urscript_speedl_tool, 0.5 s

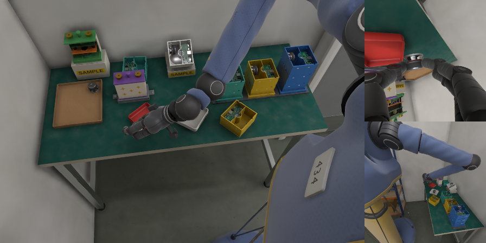R -182 888 519, -72 68 14, -46 -31 -83, 41, tips 0 -50 176, 15 1 170, -15 27 178. Base. Camera 980, -1 85 52, 100 1 0

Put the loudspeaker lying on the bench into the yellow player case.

speedl(in_tool([0.076, -0.108, -0.175, -0.01, 0.65, 0.29]), a=5)
rq_move(210)
set_thumb([0.000, 0.000, 0.000])
set_index([0.000, 0.000, 0.000])
set_middle([0.000, 0.000, 0.000])
set_base([0.000, 0.000, 0.000])
